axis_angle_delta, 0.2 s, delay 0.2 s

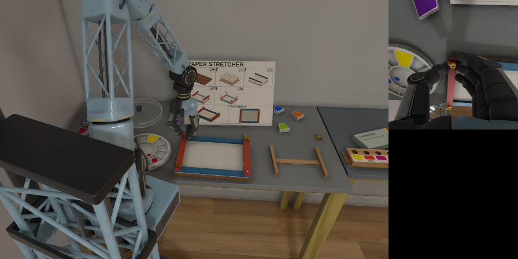R 549 43 66, 0 1 -100, 33 -94 -1, 12, tips 0 -19 176, 30 16 178, 0 16 178, -30 16 179. Base. Camera -348 -398 864, 72 31 -62, 40 -92 0

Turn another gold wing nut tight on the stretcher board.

position: -0.2 0.1 0.0; rotation: 0.00 0.01 -1.00 29.3; gripper: 0.0; thumb: 0.0 0.5 -0.2; index: 0.0 0.0 0.0; middle: 0.0 -0.5 -0.2; ring: 0.0 -0.1 -0.1
base: 0.0 0.0 0.0
